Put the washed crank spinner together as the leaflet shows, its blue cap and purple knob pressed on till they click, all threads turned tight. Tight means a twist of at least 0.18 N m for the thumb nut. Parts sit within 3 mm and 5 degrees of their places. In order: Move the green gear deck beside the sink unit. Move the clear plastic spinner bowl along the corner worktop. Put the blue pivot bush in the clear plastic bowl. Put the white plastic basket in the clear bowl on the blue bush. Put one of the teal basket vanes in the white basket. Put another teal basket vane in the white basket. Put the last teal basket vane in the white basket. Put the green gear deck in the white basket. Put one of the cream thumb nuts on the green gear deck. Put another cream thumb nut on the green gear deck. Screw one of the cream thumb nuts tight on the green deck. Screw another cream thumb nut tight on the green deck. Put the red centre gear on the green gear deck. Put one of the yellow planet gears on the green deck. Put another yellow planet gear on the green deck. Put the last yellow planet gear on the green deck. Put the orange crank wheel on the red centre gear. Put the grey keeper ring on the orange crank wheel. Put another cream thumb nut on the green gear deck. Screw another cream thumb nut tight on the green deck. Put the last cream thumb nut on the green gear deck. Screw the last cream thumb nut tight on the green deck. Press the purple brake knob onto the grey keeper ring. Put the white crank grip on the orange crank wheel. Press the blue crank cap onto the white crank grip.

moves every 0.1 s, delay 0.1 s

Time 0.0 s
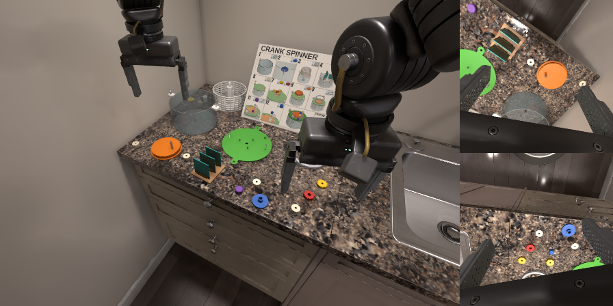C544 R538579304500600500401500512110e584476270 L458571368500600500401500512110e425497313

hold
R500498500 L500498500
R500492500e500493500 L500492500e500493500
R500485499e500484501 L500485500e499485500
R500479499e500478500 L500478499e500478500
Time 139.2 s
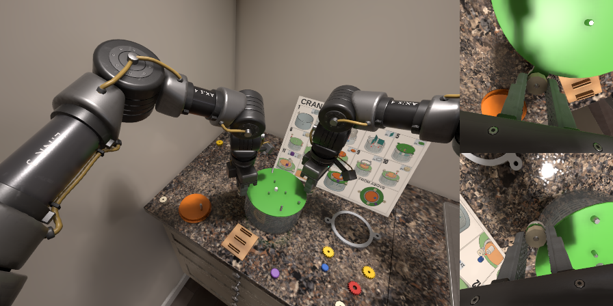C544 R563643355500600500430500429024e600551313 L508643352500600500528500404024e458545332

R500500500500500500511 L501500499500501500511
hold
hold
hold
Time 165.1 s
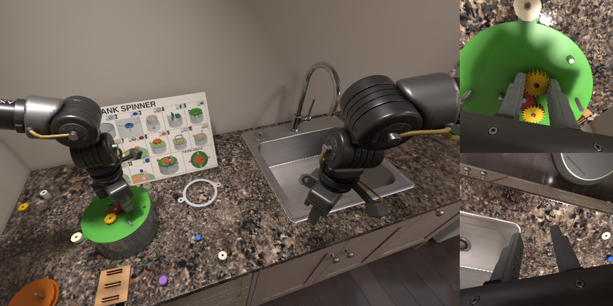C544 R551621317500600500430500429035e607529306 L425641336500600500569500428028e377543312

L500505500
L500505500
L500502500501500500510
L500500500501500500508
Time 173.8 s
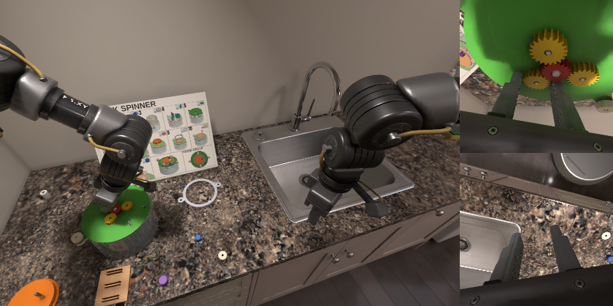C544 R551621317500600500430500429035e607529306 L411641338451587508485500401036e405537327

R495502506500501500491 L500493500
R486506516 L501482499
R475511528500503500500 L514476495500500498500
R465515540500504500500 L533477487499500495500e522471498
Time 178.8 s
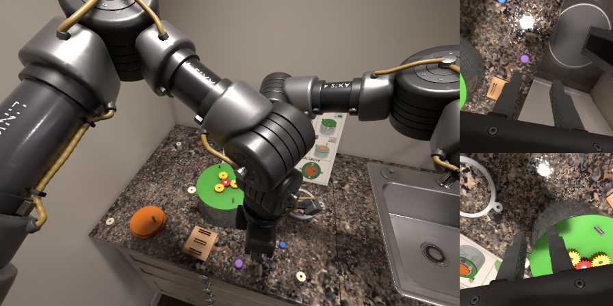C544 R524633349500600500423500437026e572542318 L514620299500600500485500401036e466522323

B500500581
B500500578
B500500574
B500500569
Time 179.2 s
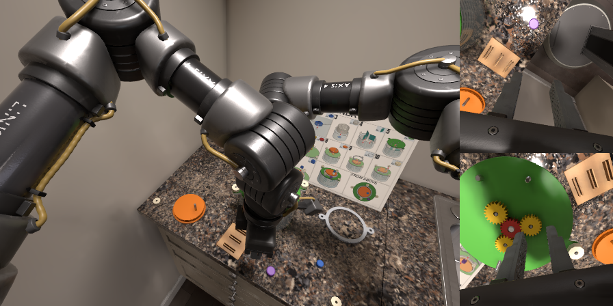C544 R524633349500600500423500437026e572542318 L514620299500600500485500401036e466522323

B500500565
B500500559
B500500554
R501500500 L501500500 B500500546
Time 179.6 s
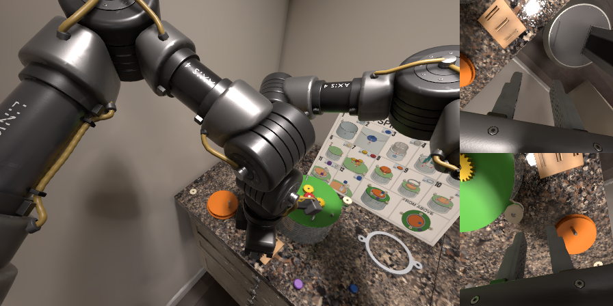C544 R524633349500600500423500437026e572542318 L514620299500600500485500401036e466522323

B500500539
B500500531
B500500523
L501500499 B500500514
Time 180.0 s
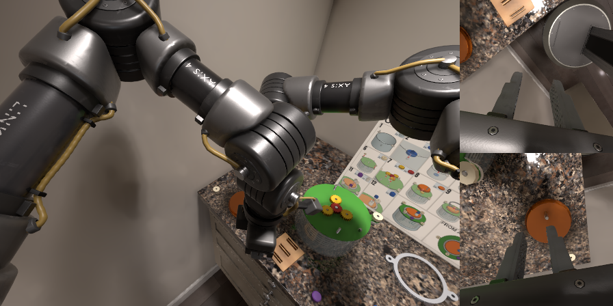C544 R524633349500600500423500437026e572542318 L515620299500600500485500401036e466522323

R502500499
hold
hold
hold
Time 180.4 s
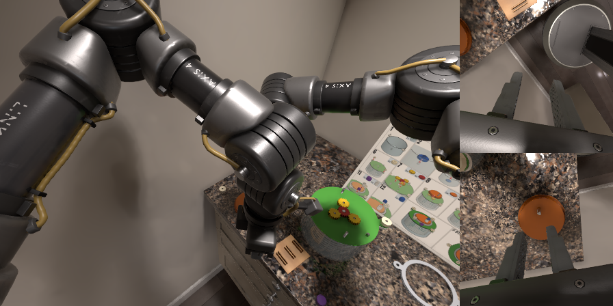C544 R524633349500600500423500437026e572542318 L515620299500600500485500401036e466522323

L500500500
hold
hold
hold
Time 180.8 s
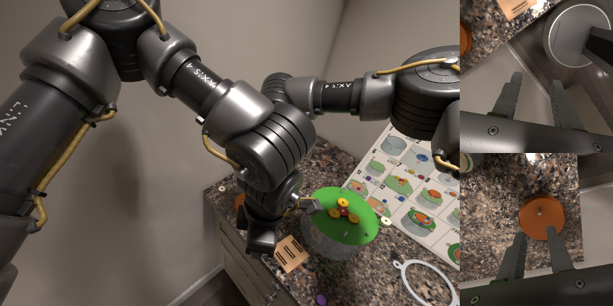C544 R524633349500600500423500437026e572542318 L515621299500600500485500401036e466522323

R499509500
R498519500
R496531500500499500500
R495537501e491523504
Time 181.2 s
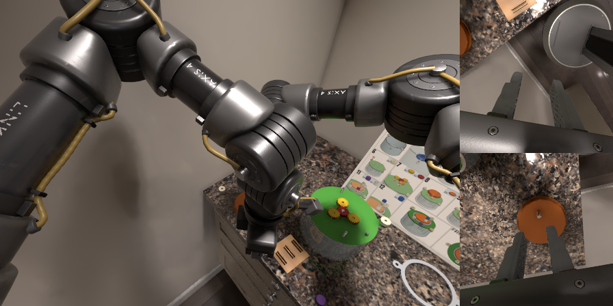C544 R523638349500600500423500437026e571545319 L515621299500600500485500401036e466522324

R496535501
R497525501
R499514499
hold
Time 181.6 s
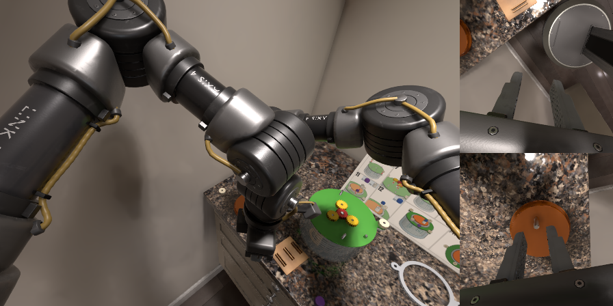C544 R522654349500600500423500436026e568556320 L515623299500600500485500401036e467524324

hold
hold
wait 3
R499500500
hold
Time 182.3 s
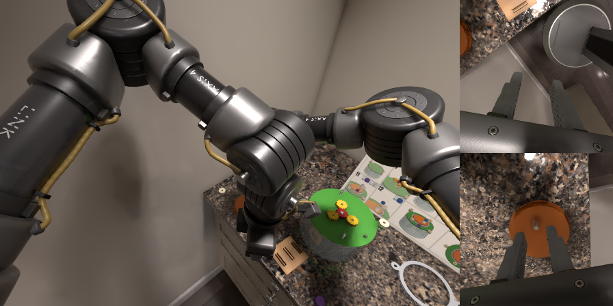C544 R522654349500600500423500436026e568557320 L515623299500600500485500401036e467524324

hold
hold
R500510500500499500500
R500520501
R500526501500499500500
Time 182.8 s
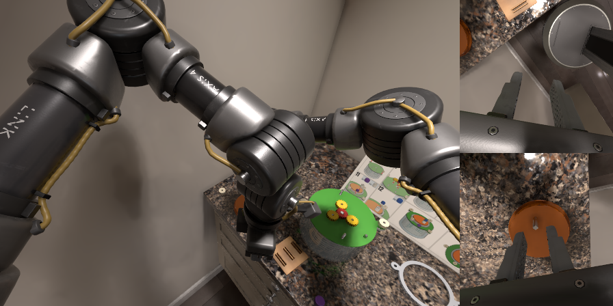C544 R522656350500600500423500436026e567558320 L515623299500600500485500401036e467524324

R501525501
R501521500500499500500
R500515500
hold
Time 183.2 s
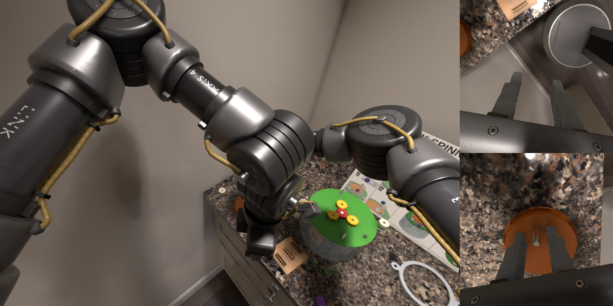C544 R522666350500600499424500435026e565565319 L515623299500600500485500401036e467524324

R500502499
hold
R500500500501500500474
hold
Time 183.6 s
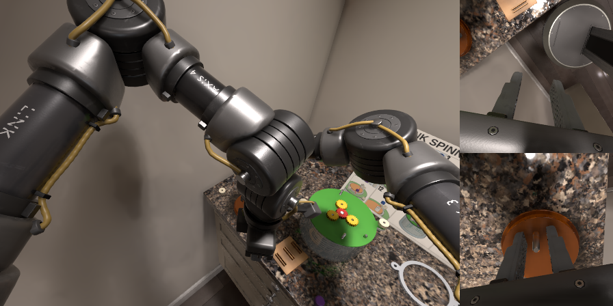C544 R522668350500600500425500434026e565567319 L515623299500600500485500401036e467524324

R500500500500500500500
hold
hold
hold
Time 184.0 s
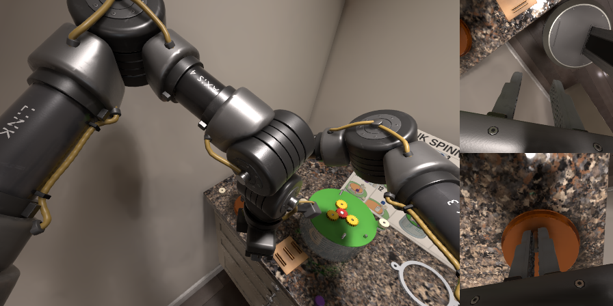C544 R522668350500600500425500434007e565567319 L515623299500600500485500401036e467524324

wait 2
R502488499
R505475498500499500500e510479502
R515461496500496500500e522466502
R526451492500494500500e534459498
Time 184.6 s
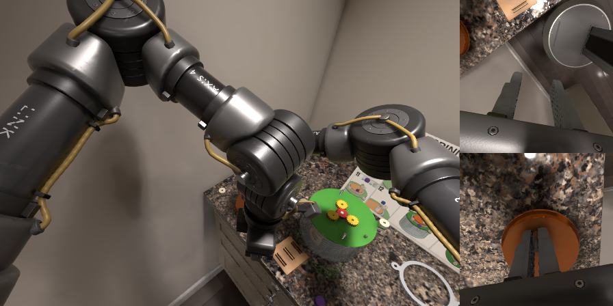C544 R523663349500600500425500434007e567563319 L515623299500600500485500401036e467524324

R532446490499493500500e539456494
R535449489499492500500
R540454488499490500500
R545460487500489500500
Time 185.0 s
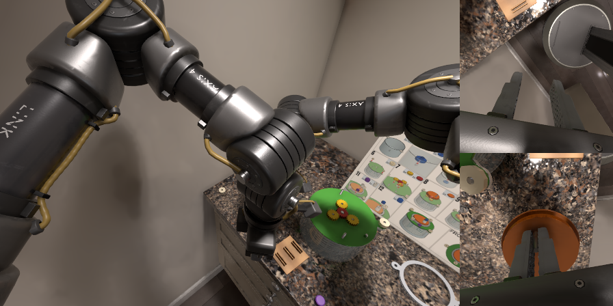C544 R535642346500600500432500427007e582545318 L514622299500600500485500401036e467523324

R552473484500487500500
R557485483499486500500e548482477
R560494482499486500500
R560498482500485500500
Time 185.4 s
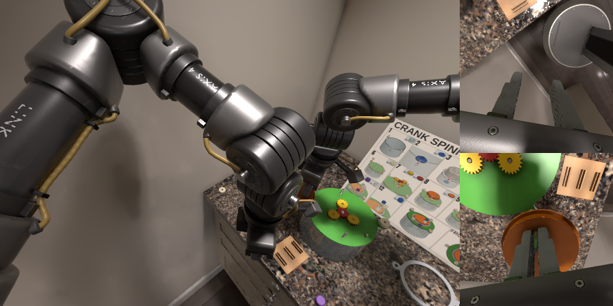C544 R556629340500600500446500416007e603535309 L515622299500600500485500401036e467523324

R559502483500485499500
R555505484500487499500
R541511488500491500500e528504479
R525515492500494500500
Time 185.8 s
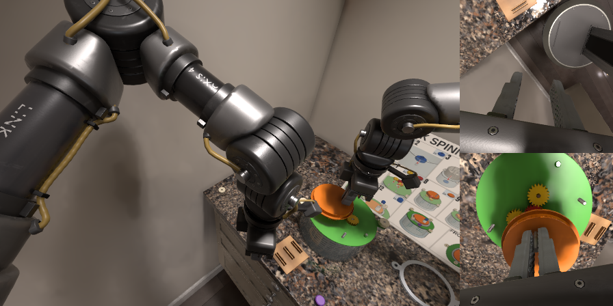C544 R581630333500600500465500406007e623534297 L514622299500600500485500401036e466523324

R510510497
hold
hold
hold
